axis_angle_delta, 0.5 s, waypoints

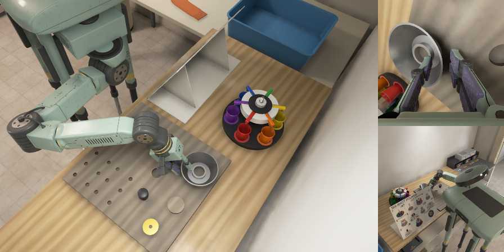R 675 -31 937, 31 28 -91, -68 -60 -42, 32. Base. Camera 958 -302 1826, -37 37 -85, 67 74 4

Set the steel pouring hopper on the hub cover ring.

position: 0.1 0.0 -0.3; gripper: 0.0
base: 0.0 0.0 0.0
